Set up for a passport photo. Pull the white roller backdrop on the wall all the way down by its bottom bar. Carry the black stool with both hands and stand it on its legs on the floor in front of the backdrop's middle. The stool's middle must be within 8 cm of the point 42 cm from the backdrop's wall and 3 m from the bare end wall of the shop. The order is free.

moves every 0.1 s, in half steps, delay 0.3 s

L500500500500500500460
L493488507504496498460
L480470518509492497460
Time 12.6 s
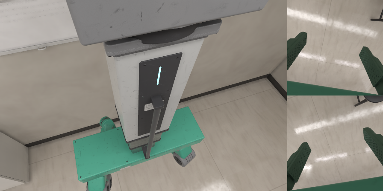C558 R488831422500600500595500532104e543803354 L441868381500600500595500532104e443824288

L464446534516486494500
L454426546521480490460
L446414553525478488460
L444410553527476489466
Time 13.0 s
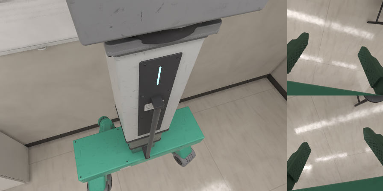C558 R488831422500600500595500532104e543803354 L438862384502600506593496537089e444823289

L442410552527476489500
L442412552527476489500
L441412554528476488500
L442410555528476488500e485494546
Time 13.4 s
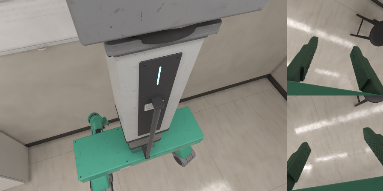C558 R488831422500600500595500532104e544803354 L426844395508596525584480550053e445821296

L441408554527476489500e478494550
L441408554527476489500e474492548
L440408551527476489500e473488547
L440408551527478489500
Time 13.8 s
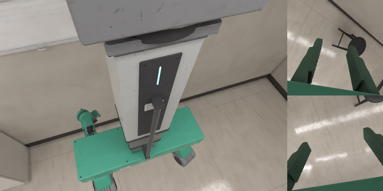C558 R488831422500600500595500532104e543804354 L415826406510589544573463558046e442820305

L439408553527476489500
L439406553528476488500
L438406552527476489500
L439406550527476489500
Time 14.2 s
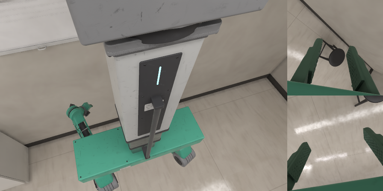C558 R488831422500600500595500532104e544803354 L402807417509578561559446560046e436817315

L438406552528476490500
L436406551530476489500
L436406551528476488500
L437406549527474489500
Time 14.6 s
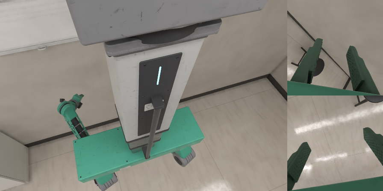C558 R488831422500600500595500532104e544803354 L390788427503565576544431557046e428812324

L436404551527474489500
L435406548527476489500
L434406547530476489500
L434406547530474489500e469472537
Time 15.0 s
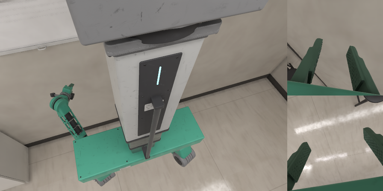C558 R488831422500600500595500532104e544803354 L377769438494550586529418550046e421806332

L435408548528474488500e470468540
L435404548527474489500e470464543
L434408549527476489500
L435412552528476490500
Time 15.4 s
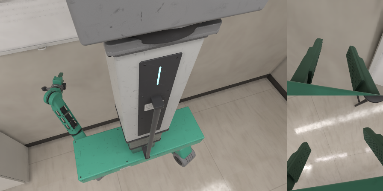C558 R488831422500600500595500532104e543803354 L365752446484536592515409538046e415800337

L432418560528474490500
L433428568527474489500
L443448568521480490500
L459474559512490496500
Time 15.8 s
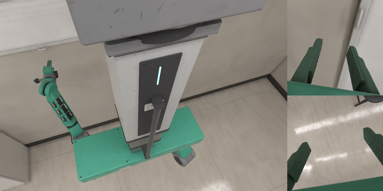C558 R488831422500600500595500532104e544803354 L350731458469518593501402520046e408789348

L477494540
L492502519
hold
hold
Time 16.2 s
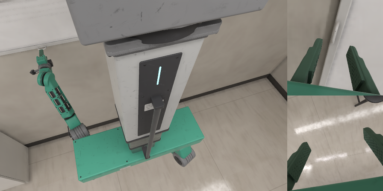C558 R488831422500600500595500532104e543803354 L341723469462511592496401510046e405781355

hold
hold
hold
L499502502
hold
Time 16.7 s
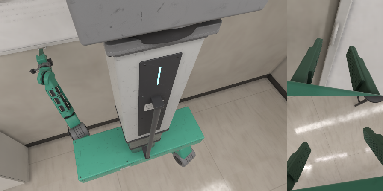C558 R488831422500600500595500532104e543803354 L341724470462511592496401510046e406781355

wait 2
L494502515500500500490
L486506531
L479508544
L479506544
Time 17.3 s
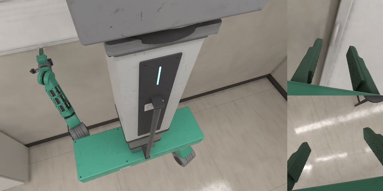C558 R488831422500600500595500532104e543803354 L340724471461510592496401510046e405780355

L483506539
L486504531501500498464
L487502525
L491502520
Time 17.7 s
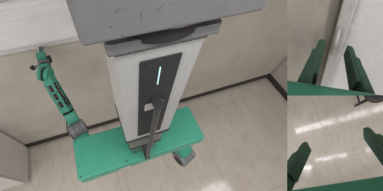C558 R488831422500600500595500532104e543803354 L336725480462511592496401510036e404775359

hold
hold
L500500500
hold
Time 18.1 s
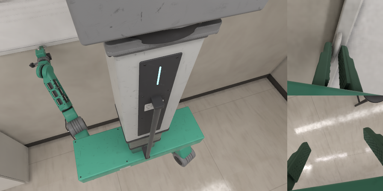C558 R488831422500600500595500532104e543803354 L334726484462511592495401510008e403772361

hold
R500502500
R500506500 L500506500
R500512500e500512500 L500514500e502518501
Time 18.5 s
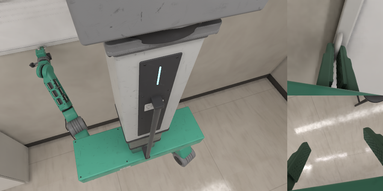C558 R488831422500600500595500532104e543803354 L334726484462511592495401510007e403772361

R500520500e500520500 L500522500e502526501
R501528498e500528500 L500530500500498500500e500532500
R500532500e500534500 L500534500e501534498
R500538500e500540500 L500542500e501540498
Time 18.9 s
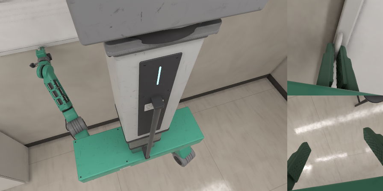C558 R488833422500600500595500532104e543806354 L334728484462511592496401510007e403775361

R500546500e500546500 L500548500e501546498
R501552498e501550498 L500554500e501552498
R501556498e501552498 L500556500e501554498
R501554498e500552500 L500556500e501554498
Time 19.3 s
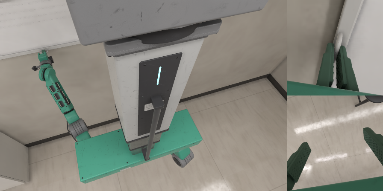C558 R488841422500600500595500532104e543814354 L334736484462510592496401510007e403782361

R502550501e500550500 L500552500e500550500
R502548501e500550500 L500550500e500550500
R500548500e500548500 L500548500e500548500
R500546500e500546500 L500546500e500546500
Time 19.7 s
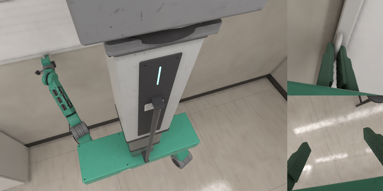C558 R488852422500600500595500532104e544824354 L334747484462510592496401510007e403793361

R500546500e500546500 L500546500e500546500
R501546498e500546500 L500546500e501546498
R501544498e500544500 L500546500e500546500
R500546500e500544500 L500548500e500546500
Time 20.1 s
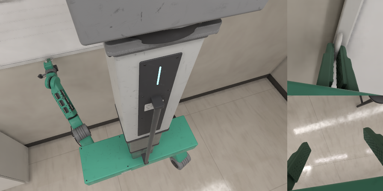C558 R488862422500600500595500532104e544834354 L334757484462510592496401510007e403803361

R500544500e500544500 L500546500e500546500
R500544500e500544500 L500544500e500544500
R503540499e500542500 L500542500e500542500
R502542501e500542500 L500542500e501542498
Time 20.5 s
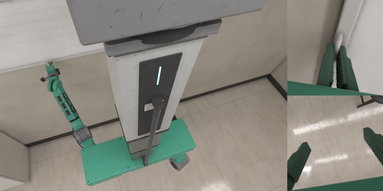C558 R488871422500600500595500532104e544843354 L334766484461510592496401510007e403812361

R500544500e500542500 L500544500e501542498
R500542500e500542500 L500544500e501544498
R501542498e500542500 L500544500e500544500
R500542500e500542500 L500544500e500544500
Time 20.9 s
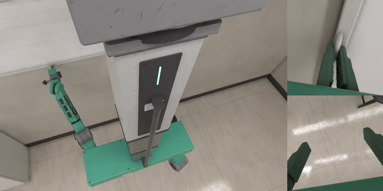C558 R488879422500600500595500532104e544850354 L334773484461510592496401510007e403818361

R500542500e500542500 L500542500e500542500
R500542500e500542500 L500542500e500542500
R503540499e500542500 L500542500e501542498
R501540498e500540500 L500542500e501542498
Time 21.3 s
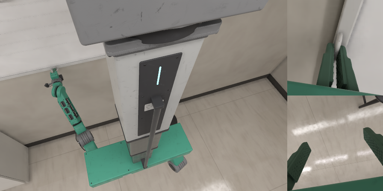C558 R488887422500600500595500532104e544858354 L334782484461510592496401510007e403827361

R500540500e500540500 L500542500e500540500
R500540500e500540500 L500542500e500542500
R500540500e500540500 L500540500e500540500
R500538500e500538500 L500540500e500538500
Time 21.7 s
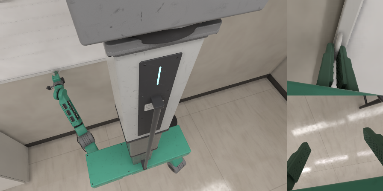C558 R488897422500600500595500532104e544869354 L334791484461510592496401510007e403838361

R500538500e500538500 L500538500e501538498
R502536501e500536500 L500538500e501538498
R503538499e500536500 L500538500e500538500
R501536498e500536500 L500536500e500536500
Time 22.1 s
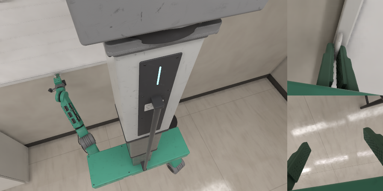C558 R488904422500600500595500532104e543877354 L334799484461510592496401510007e403846361

R500536500e500536500 L500538500e500536500
R500534500e500536500 L500536500e501536498
R500536500e500536500 L500538500e501536498
R501534498e500536500 L500536500e500536500
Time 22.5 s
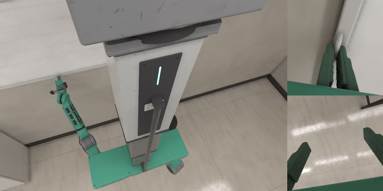C558 R488911422500600500595500532104e544882354 L334806484461510592496401510007e403851361

R501536498e500536500 L500538500e500538500
R500536500e500536500 L500538500e500538500
R500536500e500536500 L500536500e500536500
R500536500e500536500 L500536500e500536500
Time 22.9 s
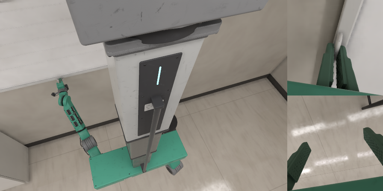C558 R488919422500600500595500532104e544892354 L334814484461510592496401510007e403860361

R500536500e500536500 L500536500e501536498
R500532500e500532500 L500534500e500534500
R501526498e500528500 L500528500e499530502
R503518499e500520500 L500520500e499522502
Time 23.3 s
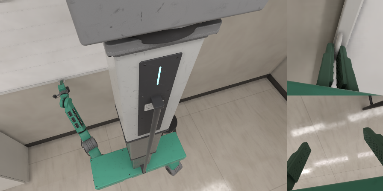C558 R488926422500600500595500532104e544899354 L334821484461510592496401510007e403868361

R500512500e499514502 L500512500e499514502
Re500504500 Le500506500
R500502500e500502500 Le500502500
hold
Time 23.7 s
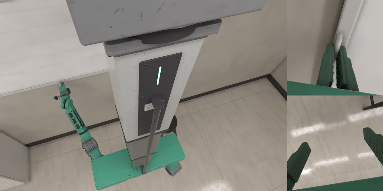C558 R488931422500600500595500532104e543903354 L334826484461510592496401510007e403872361

hold
hold
L500526500
L500554500
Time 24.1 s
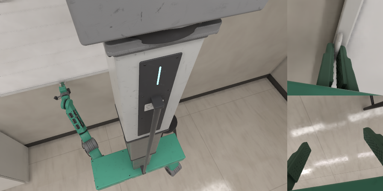C558 R488931422500600500595500532104e543904354 L334826484461510592496401510007e403872361

L500588500
L500606500
L500618500
L500622500
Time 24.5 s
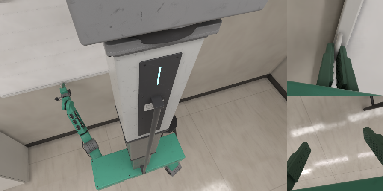C558 R488931422500600500595500532104e543903354 L334834484461510592496401509007e404879360

L500620500
L500620500
L500620500
L500620500
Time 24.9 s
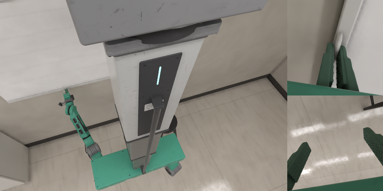C558 R488931422500600500595500532104e543903354 L334854484461510592496401509007e406889357

L500622500
L500622500
L500622500
L500620500
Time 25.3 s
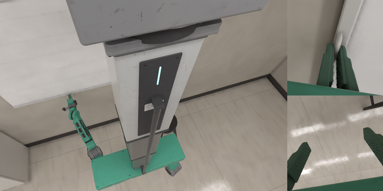C558 R488931422500600500595500532104e543904354 L334880484461510592496401509007e410902351

L500618500
L500612500
L500598500
L500580500
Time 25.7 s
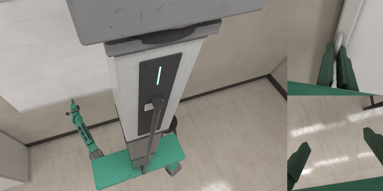C558 R488931422500600500595500532104e543904354 L334901484461510592496401509007e411907349

L500558500
L500546500
L500536500
L500528500
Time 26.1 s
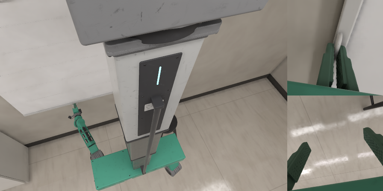C558 R488931422500600500595500532104e543904354 L334920484461510592496401509007e412913348

L500522500
L500520500
L500518500
L500516500
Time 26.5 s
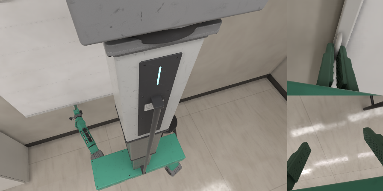C558 R488931422500600500595500532104e543904354 L334925484461510592496401509007e412914348

hold
L500512500
hold
hold
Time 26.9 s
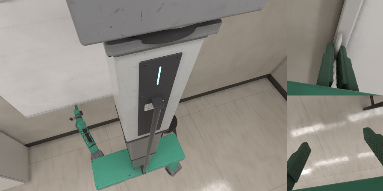C558 R488931422500600500595500532104e543904354 L334927484461510592496400509007e412915348

R510514507506484492500 L500512500498500499526
R519530515515466481500 L500510500
R526544525523446470500 L500508500
R529548535528432463500 L500506500
R530546545528426459500e514524476
R527540553528424459500e518522474 L499492502
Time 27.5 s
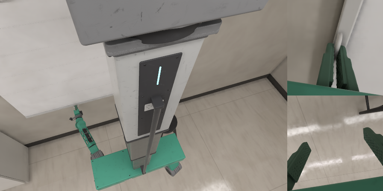C558 R490935424508599507588490546104e544906353 L334927484461510592496401509010e412915348

R521534558527426458500 L500492500
R518530561528426456500 L502494497
R512524564529426454500 L509496480
R507522563527426453500 L520494458
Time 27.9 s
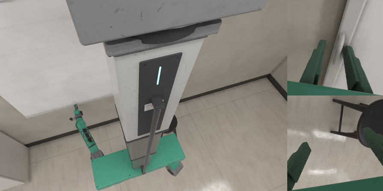C558 R496944433524591535547458577104e547911348 L334928484461511592496401510033e412915348

R503520563527426453500 L531498431500502500500
R501520559527428453500 L541498416500504500540
R499520558529428452500e536508466 L555504414503514499540
R495520553530428450500 L566510419503526499540
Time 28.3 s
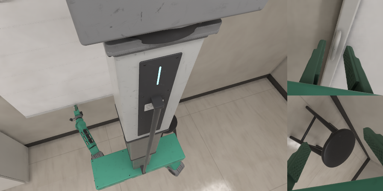C558 R498948446525573564488437577104e553916343 L337927478461511592496401510033e416920341

R494520547531430448500 L573522429504532501540
R493524539532432450500 L578528437504534501540
R496524531534432451500 L581538442504534501540
R500524522535432449500 L583542443506534499540
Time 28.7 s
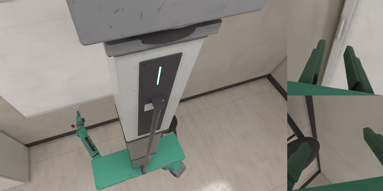C558 R498953458509552585433440544104e559918336 L348928461472510596496401510042e425929325

R503522509540434450500 L586546445504534498540
R506522499543438452500 L584546446503534499500
R506520487543444455500 L579540450504532501500
R506514480542450461500 L569538453504530501500
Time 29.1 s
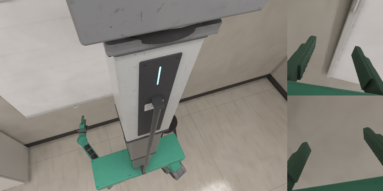C558 R497957463485535593408461500104e563919330 L362935450491508599498400508073e430933317

R508512474545452463500e491552464 L569538453503530499500e508502488
R508506467554450460500e491530482 L577542449503532499500e520504478
R510500458563450458500 L583546443503532499500
R512500450566452461500 L584546442504532498500
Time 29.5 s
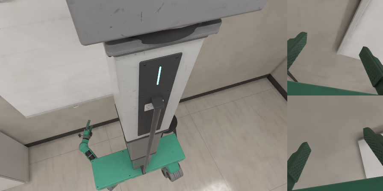C558 R498961461457517588410499456104e563924322 L378943440513506599499400506104e436935310

R511504445568454462500e472526510 L585546440504534498500e510500490
R509508445569456463500 L581544442504534501500
R507510444571456464500 L581544439504534501500
R510516444571456464500 L583546440503534499500
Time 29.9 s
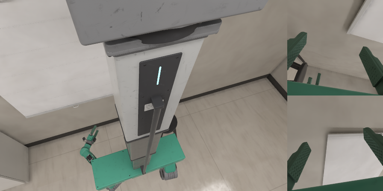C558 R500962451428498569439550438104e557930320 L396953427536504593499400505104e442936304

R515522443570454466500 L584546439504534498500
R521530444570454466500 L584546439504534498500
R522530454564458471500 L572540445503530499500
R519526465550466476500 L557532457503526499500
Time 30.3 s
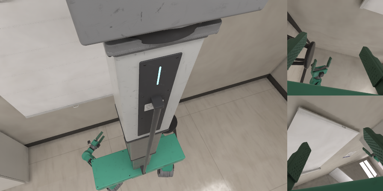C558 R502964440409492542474589461104e554934327 L412962414556503583500400503104e445936301

R513518477532476486500 L538522470503518499500
R505510489
hold
R498500499500498500500
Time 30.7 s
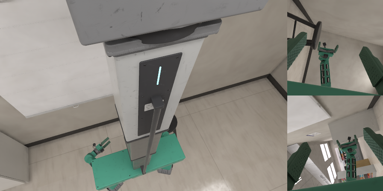C558 R506969432401498517497600494104e554935335 L425969405570501572500400501104e447936300

hold
L500500500
R499500502
hold
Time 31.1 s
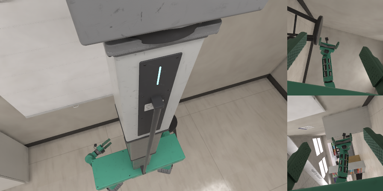C558 R507970430401500511500600500104e554935337 L427971403572500569500400501104e446936300

hold
L498498499
hold
hold
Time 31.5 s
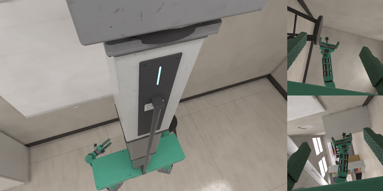C558 R507970430401500511500600500104e554935337 L427971403572500569500400501104e446936300

hold
B500498500
B500493501
B500486503
B501477504
